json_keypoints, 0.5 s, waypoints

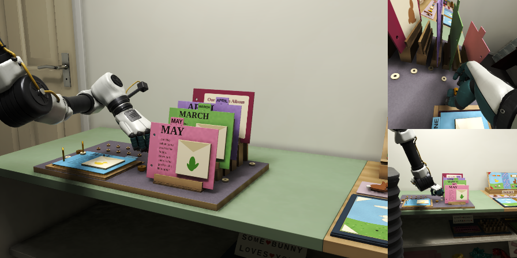R 324 -517 60, 14 -17 -98, -62 -78 5, 16, tips 17 25 106, 17 69 108, 6 43 74, -10 40 66, -21 39 60. Base. Camera -786 -878 400, 95 20 -23, 20 -98 -1
{"arm": {"points": [307.8, -497.0, 177.0, 335.2, -503.0, 59.0, 313.0, -531.2, 60.7], "thumb": [17.2, 25.1, 106.5], "index": [17.0, 68.7, 108.1], "middle": [6.4, 43.4, 74.5], "ring": [-9.6, 40.0, 65.8], "little": [-21.0, 39.3, 59.8]}, "base": [0.0, 0.0, 0.000]}

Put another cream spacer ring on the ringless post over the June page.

{"arm": {"points": [309.7, -519.9, 151.8, 337.8, -538.8, 35.2, 304.7, -553.6, 35.3], "thumb": [17.2, 25.2, 106.5], "index": [16.6, 68.5, 108.1], "middle": [6.5, 43.4, 74.6], "ring": [-9.6, 39.9, 65.8], "little": [-20.8, 39.3, 60.0]}, "base": [-0.1, 0.0, 0.000]}
